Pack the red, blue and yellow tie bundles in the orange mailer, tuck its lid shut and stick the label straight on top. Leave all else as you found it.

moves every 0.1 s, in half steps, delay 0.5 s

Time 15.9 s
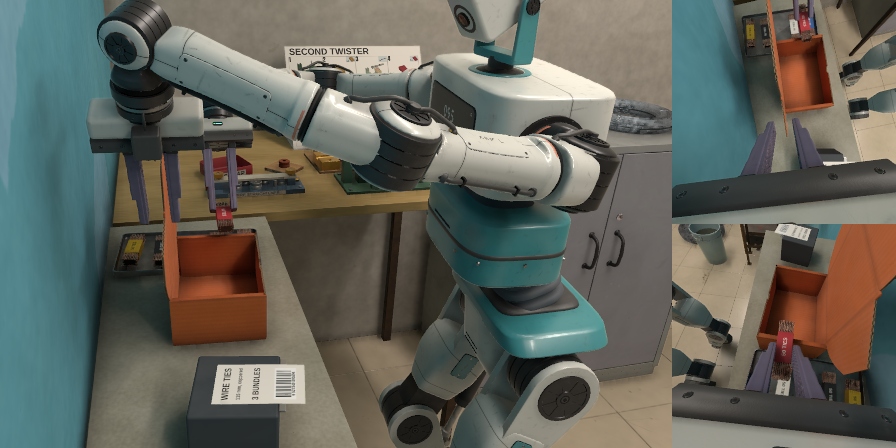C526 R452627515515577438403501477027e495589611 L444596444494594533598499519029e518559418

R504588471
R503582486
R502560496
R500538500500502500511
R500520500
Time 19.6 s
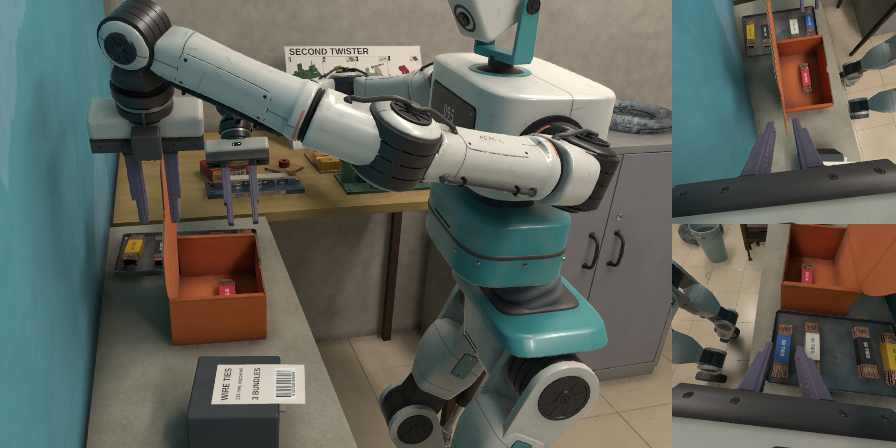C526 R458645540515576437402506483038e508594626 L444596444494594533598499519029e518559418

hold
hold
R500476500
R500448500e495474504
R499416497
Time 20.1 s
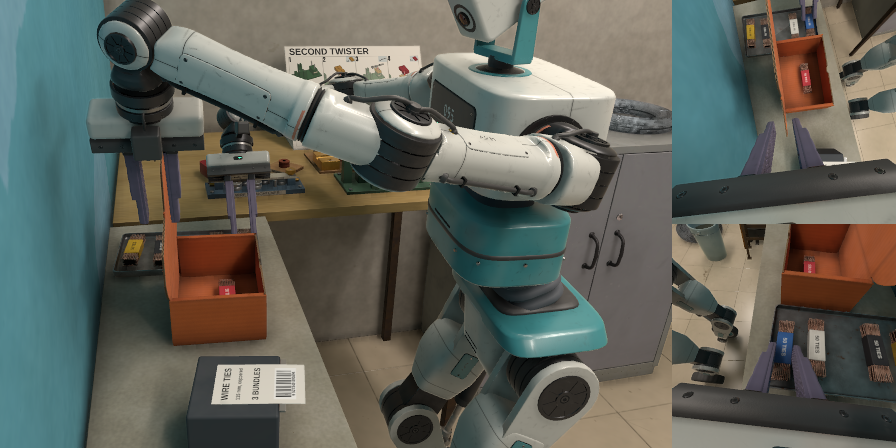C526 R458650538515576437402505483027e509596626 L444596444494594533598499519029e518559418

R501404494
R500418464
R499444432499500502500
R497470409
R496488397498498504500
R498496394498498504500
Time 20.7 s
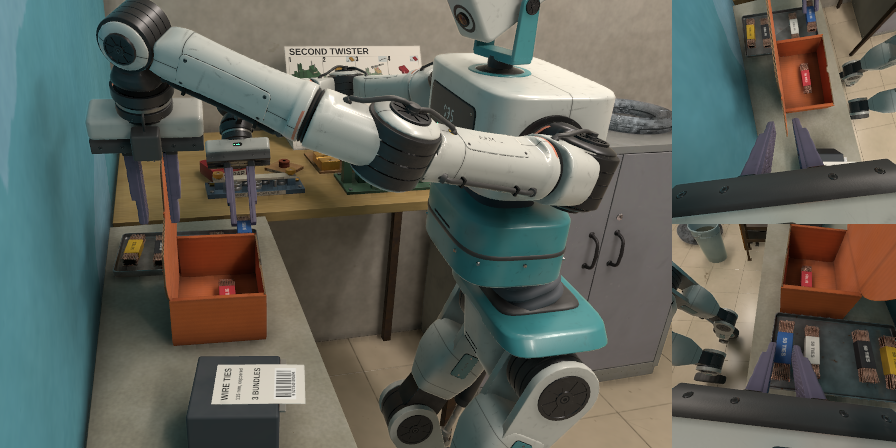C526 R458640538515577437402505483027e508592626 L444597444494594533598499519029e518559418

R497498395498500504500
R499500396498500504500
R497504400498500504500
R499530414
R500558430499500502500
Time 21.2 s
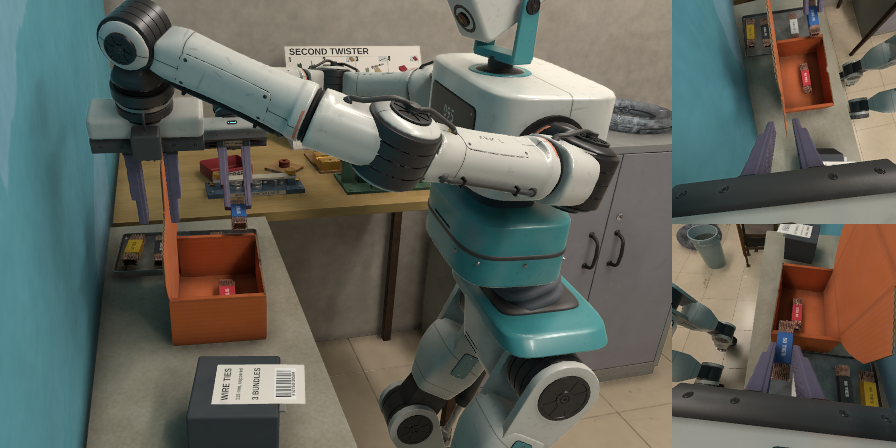C526 R458627517514577438402503481027e496589612 L444596444494594533598499519029e518559418

R501574458499500502500e497528471
R502572483e503526490
R502556496
R500536500500500500510
R499520502
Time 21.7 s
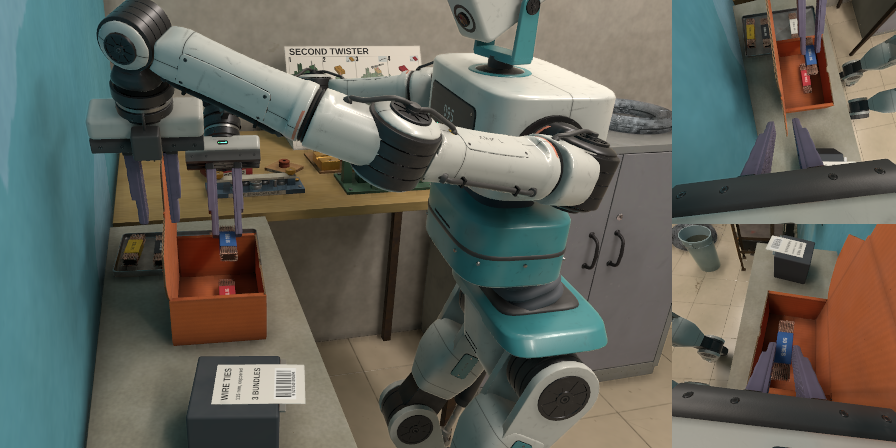C526 R458632491513577437402501481027e489592594 L444596444494594533598499519029e518559418

R500510500
R499508502500500500500
hold
hold
hold
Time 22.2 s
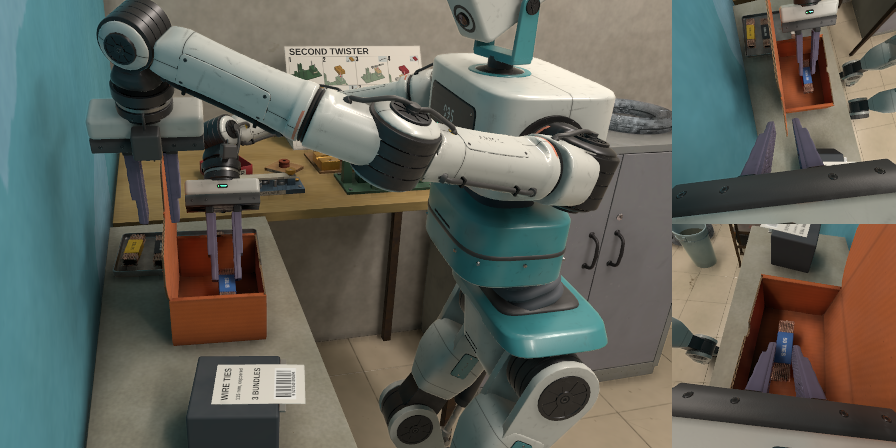C526 R458646486513577437402500481027e489597592 L444596444494594533598499519029e518559418

hold
hold
hold
hold
R501474507
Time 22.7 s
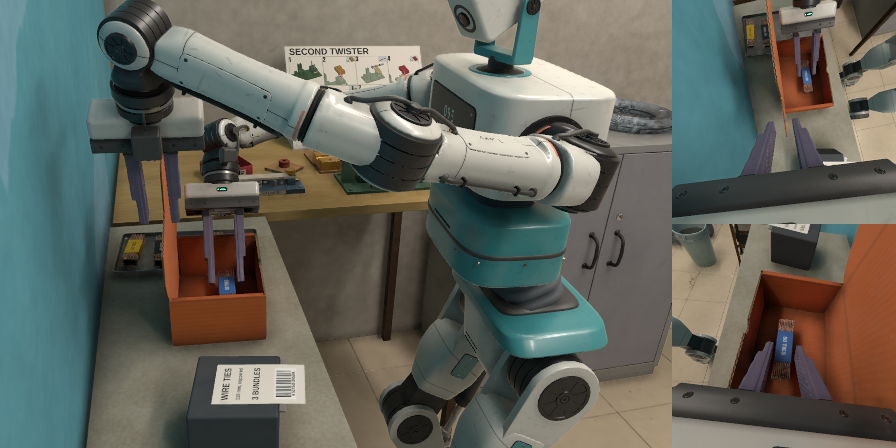C526 R458647487513577437402500481037e490598592 L444597444494594533598499519029e518559418

R498446517
R490430542
R487430565
R484442584501500503500
R483460595504502505500
R481482603505504507500
R478500605507504508500
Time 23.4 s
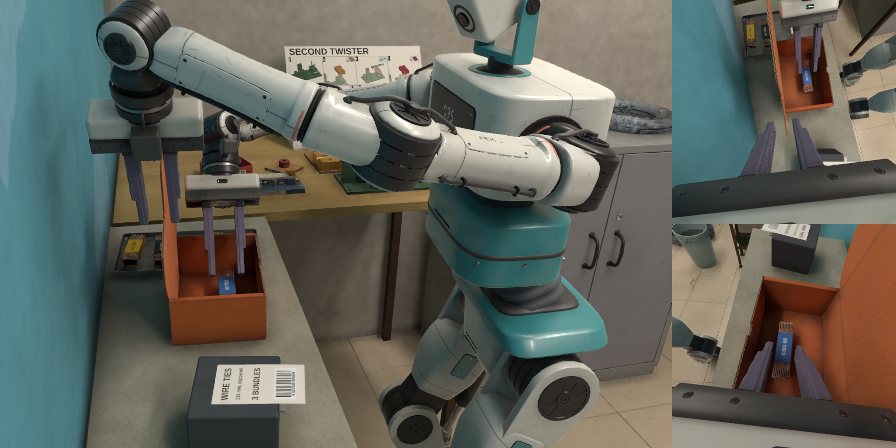C526 R457641488512577437402500481037e489595594 L444596444494594533598499519029e518559418

R468514603509504509500
R451518592508504511500
R427524564510504512500
R407530533510504512500
R396532505510504512500
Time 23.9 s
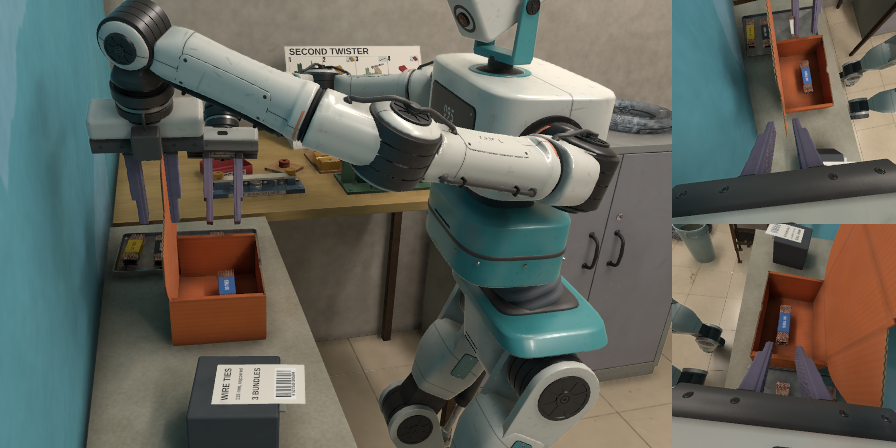C526 R453628511508578438402497483037e495589610 L444596444494594533598499519029e518559418

R393530490508506511500
R395530482508506511500
R398530484508504511500
R417524487506504510500
R441516488504504509500
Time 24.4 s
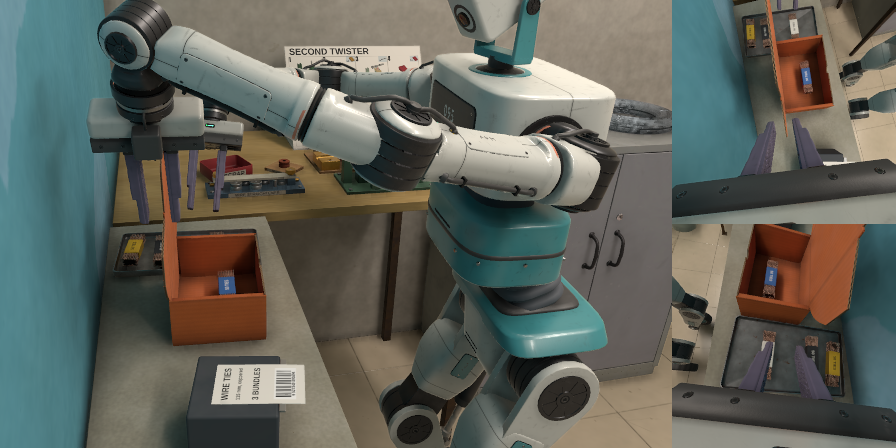C526 R437634532498583444402488486037e497589614 L444596444494594533598499519029e518559418

R468508493
hold
hold
hold
R496520494502502501500
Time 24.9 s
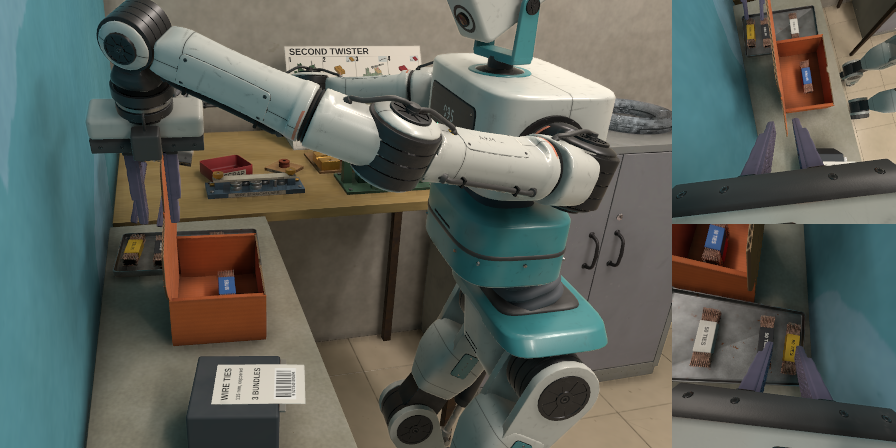C526 R411642529489586450403481488037e487588591 L444597444494594533598499519029e518559418

R497538489
R498542490500502500500
R497532496500502500463
R499520497500500500500
R499510497
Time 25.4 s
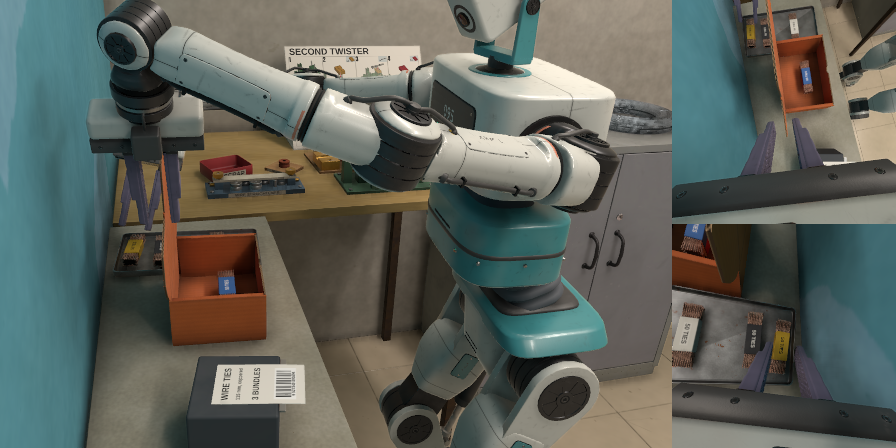C526 R406643528486586451403478489037e486588586 L444596444494594533598499519029e518559418

hold
hold
hold
R508480502
R521458504
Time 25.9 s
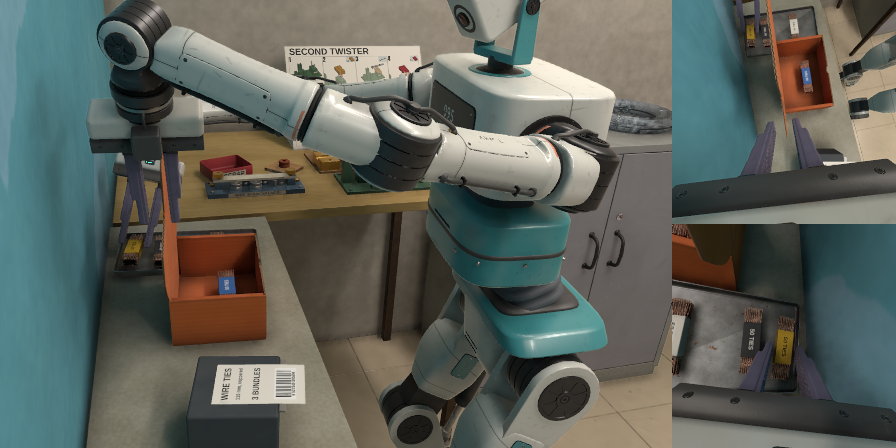C526 R406651526486586452403479490029e486591584 L444596444494594533598499519029e518559418

R545450509
R573458515
R589462519e535490599
R596460520497498496500e538482589
R598458519e540484579
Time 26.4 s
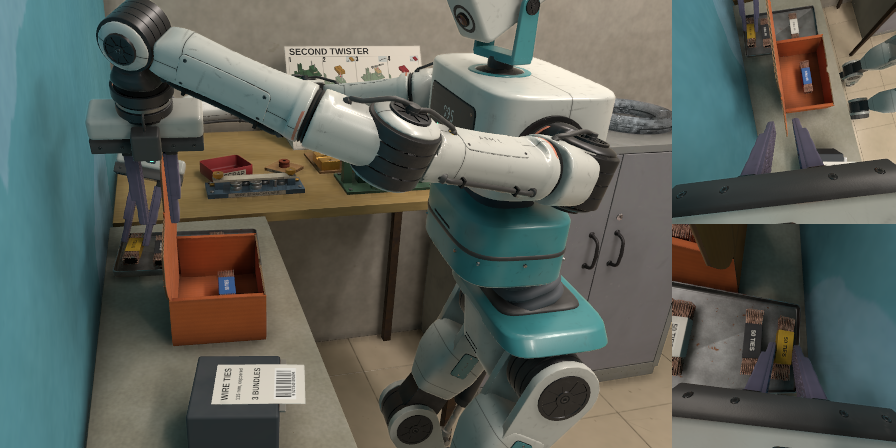C526 R407649526486586452403478490028e486591586 L443597444494594533598499519029e518559418

R599460517
R597460509
R594460496500496496500
R573470463501496494500
R544484423501494494500
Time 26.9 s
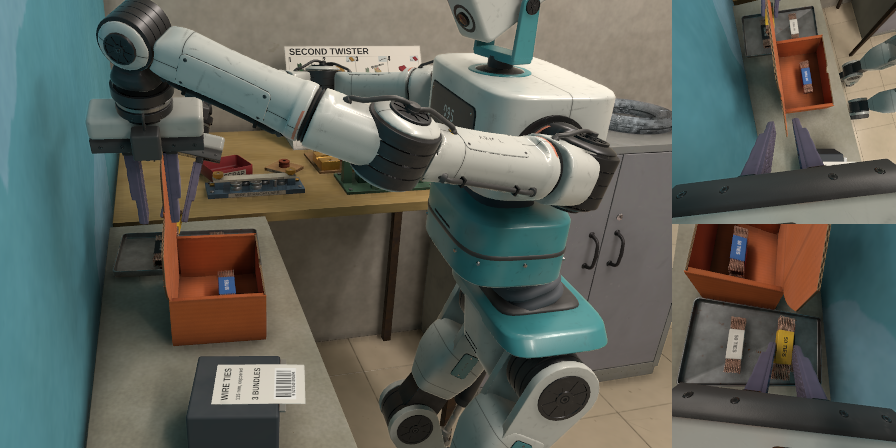C526 R431636531486586451403478490028e497587613 L444597444494594533598499519029e518559418

R525494398501494494500
R518496395501494494500
R518496395500496496500
R517496396500496496500
R517510401498496495500e470498422
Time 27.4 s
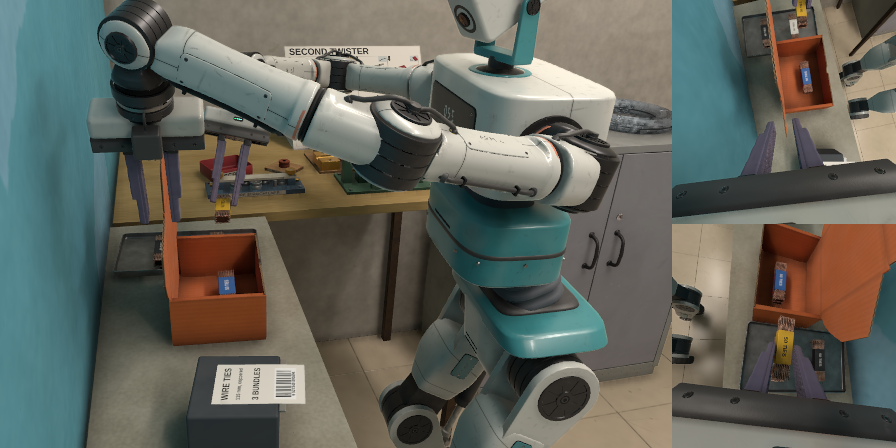C526 R451628527489587452403481488028e502584621 L444596444494594533598499519029e518559418

R514528406498496495500
R510550431
R507566465500498500500
R504560488
R501542498499500502510
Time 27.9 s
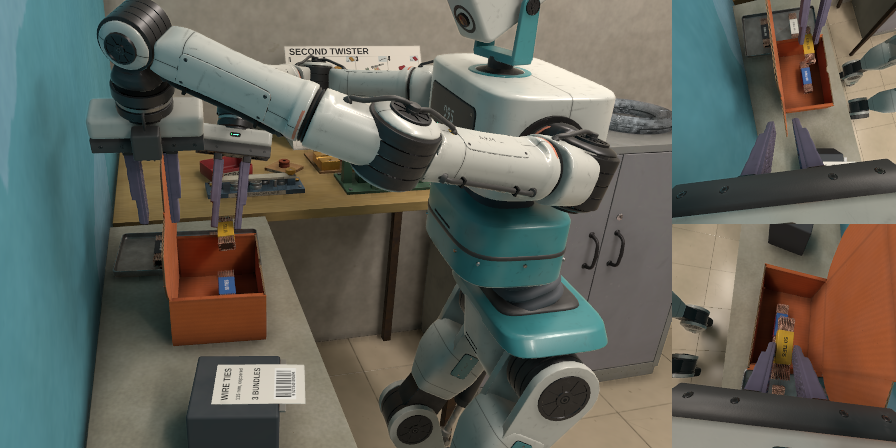C526 R456628499496588452402487483028e490584600 L444596444494594533598499519029e518559418

R500524500499500502509
R502512501
R501514503
hold
hold
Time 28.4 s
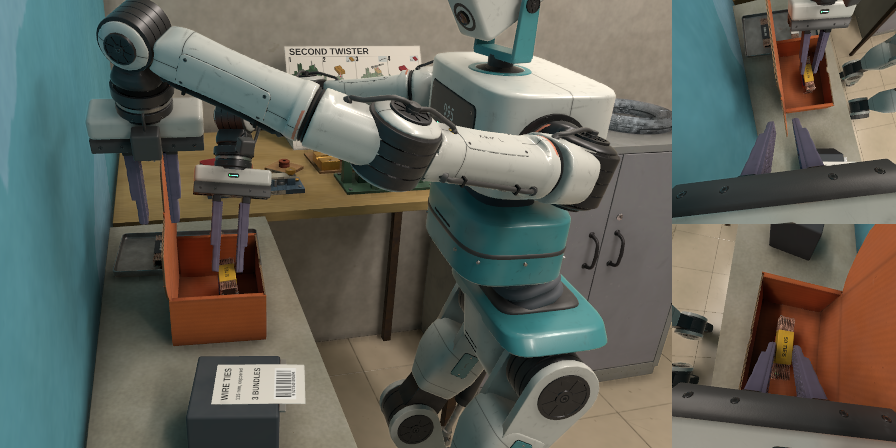C526 R458642486498588452403488481028e487590588 L444597444494594533598499519029e518559418

hold
R500498500
hold
hold
hold
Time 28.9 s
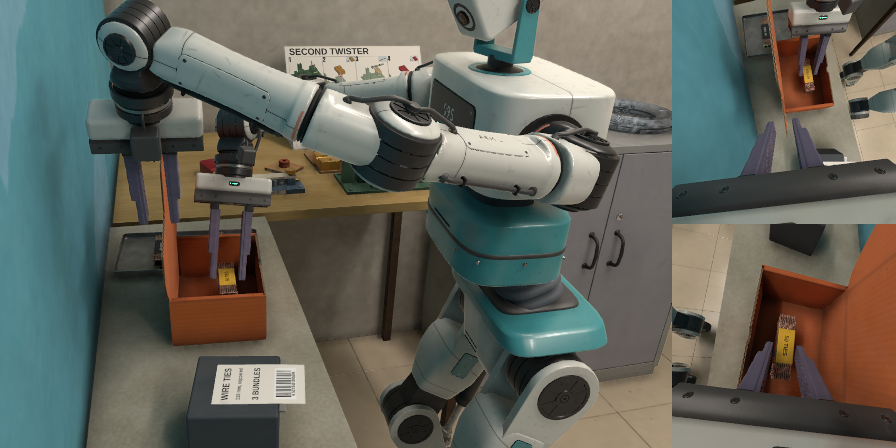C526 R458644486498588452403488481037e487590588 L444597444494594533598499519029e518559418

R500476504
R498450513501500498491
R488430532504500497500
R479424550506500496500
R475424562508500497500
R474424565508502497500
R474426565509502496500
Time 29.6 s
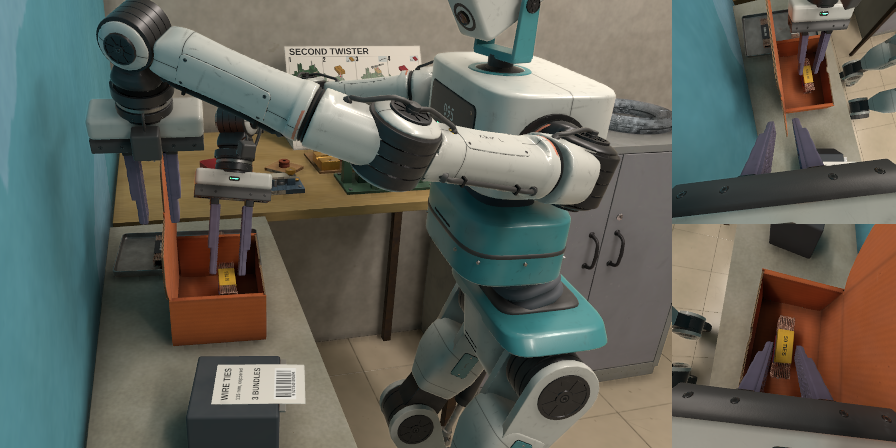C526 R458640487498588452403488481037e487590588 L444597444494594533598499519029e518559418

R472426564509500496500
R468426562509500496500 L500506500499502502500
R460430556509500496500 L501510503
R441444537511500497500 L501512503
R424462517511500497500 L501512503500502500500
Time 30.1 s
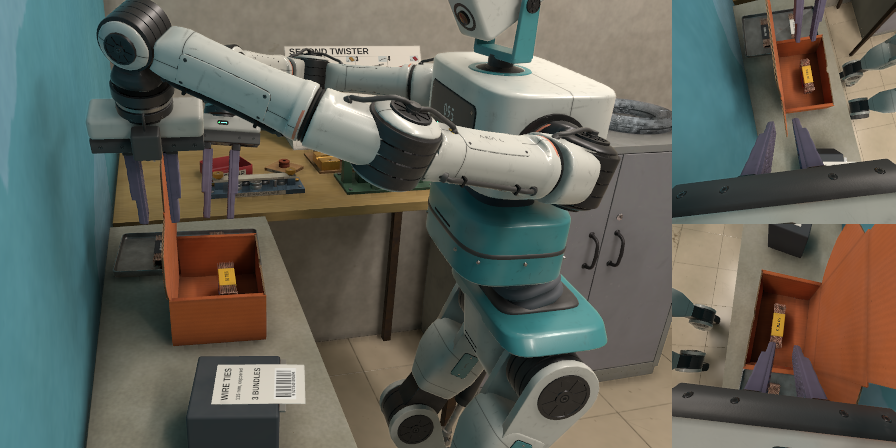C526 R452620501500590457402492481028e487579593 L444596444494594533598499519029e518559418

R431480503508502497500 L500512500
R448494496505502498500 L500508500499502502500
R471500496 L501504503
hold
hold
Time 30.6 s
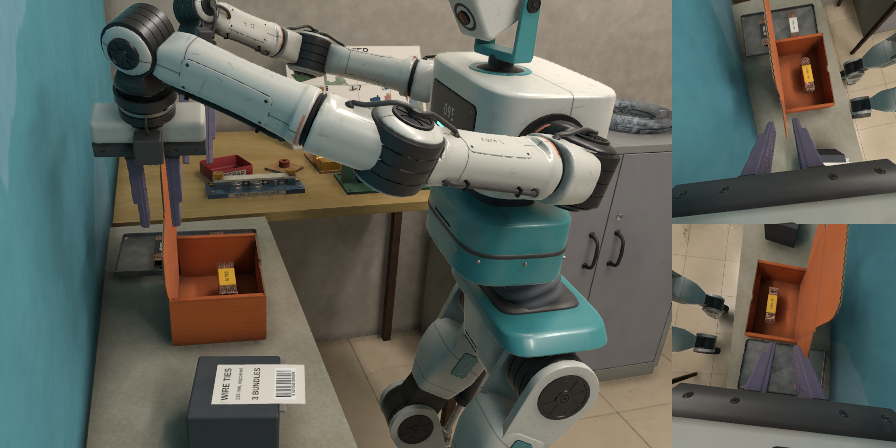C526 R438601516505594466402498481028e486565586 L444599445494594532598500518029e518560416

hold
R501522494501500503500 L499520506
R502540487 L498540513502498501500
R502544487 L497544514
R502536487500498500472 L496534512499500502471
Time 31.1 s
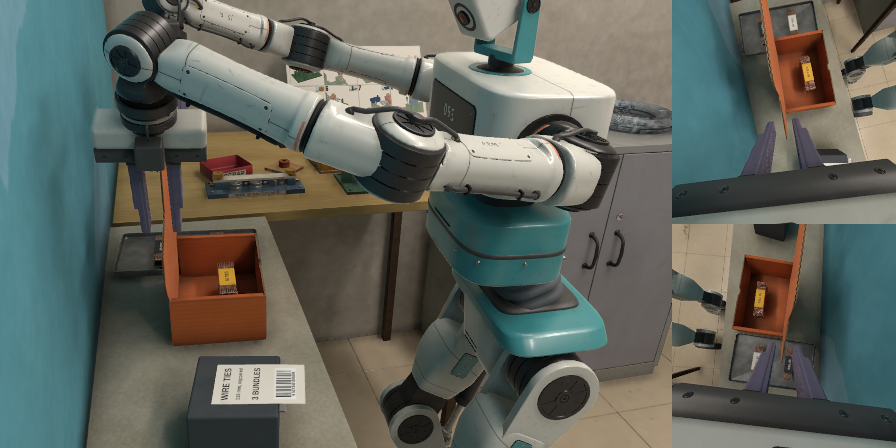C526 R431600515506594468402500481028e486562576 L444600445493595532599501517029e519561415

R502522492 L498522508
R502510496 L500510504500500500500
hold
L500500500
hold
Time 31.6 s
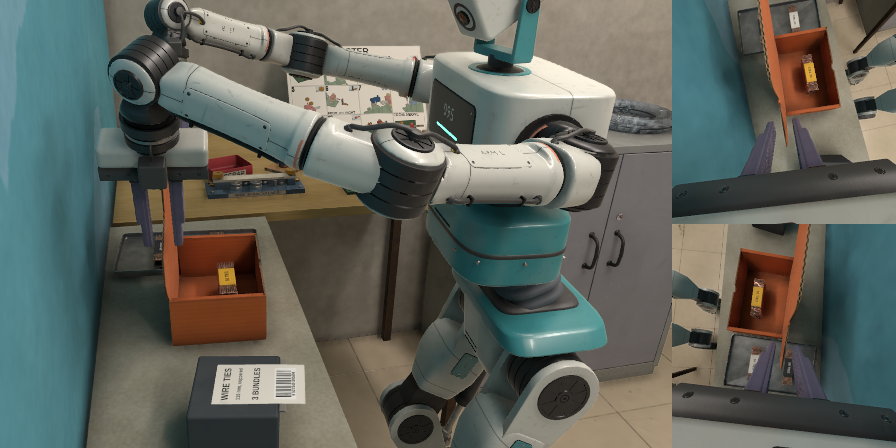C526 R431608513505595468402499481028e485565578 L443608448493594532598501518029e519565413

hold
hold
hold
R504500500499516502500 L504500500500484500500
R509500500499532502500 L510500503501468503500
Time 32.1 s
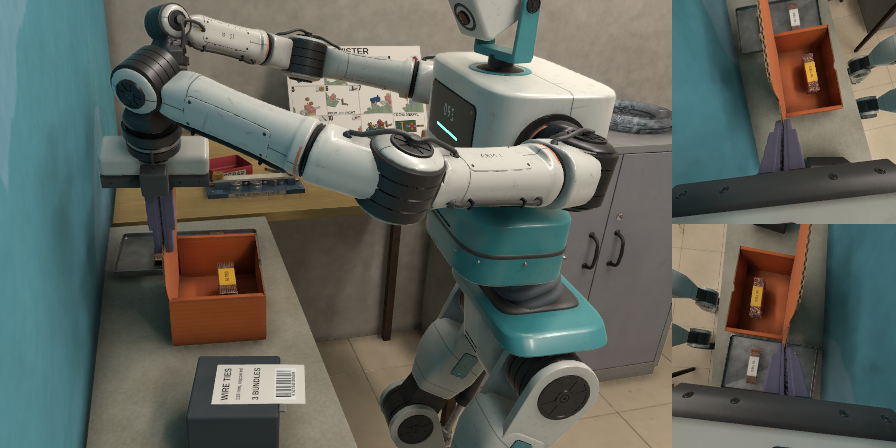C526 R431610512505595468402499481001e485567578 L443610448493594532598502517002e519566413

R513500500499536502500 L513500505501462503500
R513500500497538501500 L511500505502464501500
R513500500497538501500 L511500505502464501500
R513500497497538501500 L511500505502462501500
R513500497497538501500 L511500505502462501500
R511500497497536501500 L510500507502462501500
R511500497497536501500 L509500509502462501500
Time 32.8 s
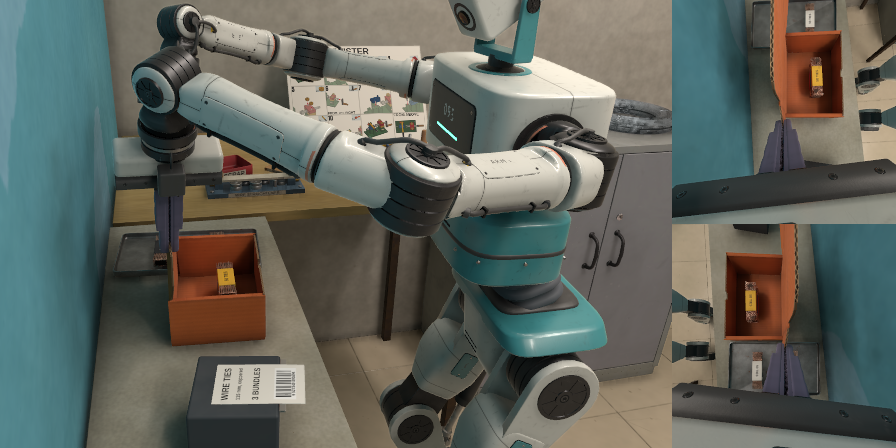C526 R433610512498594467400497499001e486568585 L445610449485594530593503536002e524567406

R511500497497538501500 L509500509502462501500
R512500495497538501500e504488506 L509500509502464501500
R510500494497538501500 L509502509502464501500e506490496
R510500494497538501500 L508500511502462501500e505486498
R510500494497536501500 L506500510502462501500
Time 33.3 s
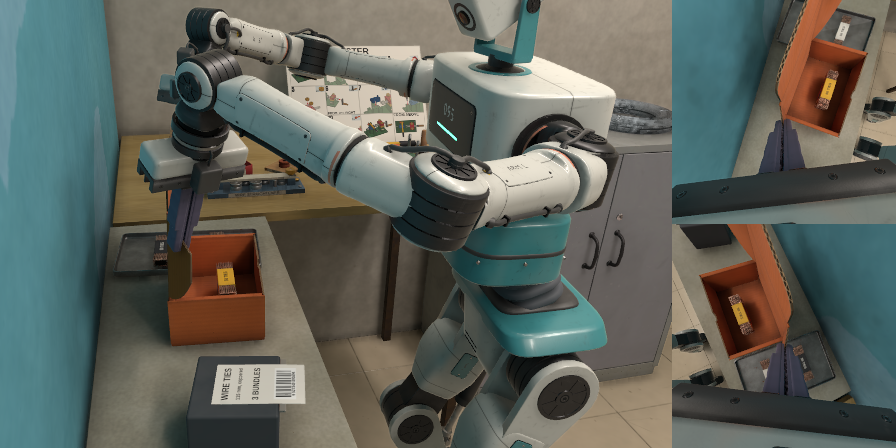C526 R436610512485594469406496534001e487569592 L448610450474594524575504566002e529568400

R508500493497536501500 L506502510502464501500
R509502491497538501500 L506502510504464502500
R507500490497538501500 L505502512504464502500
R508500493497536501500 L503500511504462502500
R506500492497536501500 L503500511504462502500
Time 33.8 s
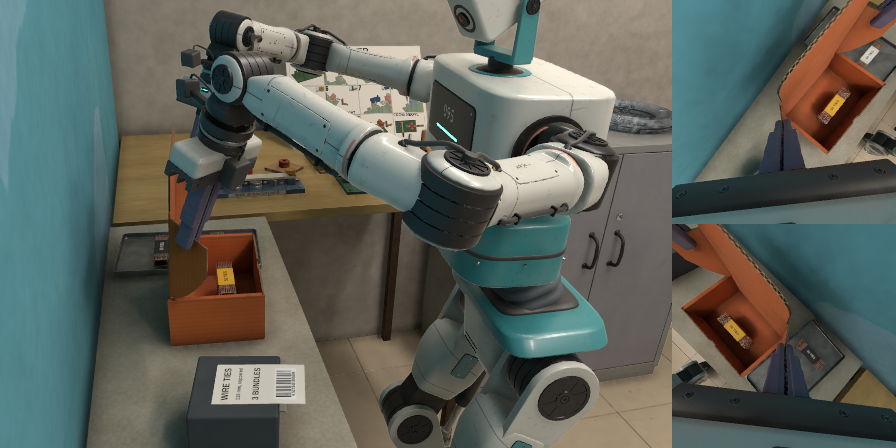C526 R439610510473593474424496565001e488566594 L450610453465593515548504588002e531566398

R507502490496536503500 L503502511503464504500
R511504492494536508500 L508504511503466508500
R516506495493534514500 L512506513502468514500
R520510497492528521500 L517510511501472521500
R523512498492520525500 L521514508501480525500
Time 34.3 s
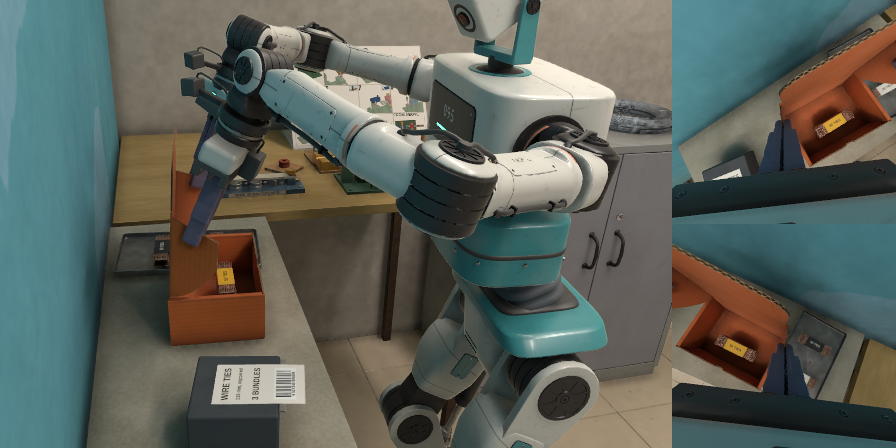C526 R441611508465592482450498587001e487564590 L451610456460592504515503599002e530564400

R526516502493510530500 L524518506498490530500
R524520506494500533500 L525520504494498533526e517512480
R523522507496496534500 L526524502493504532500e516518481
R521520508497494532500 L523522503492506529500e512520486
R513512505499496520500 L515514501495504518500
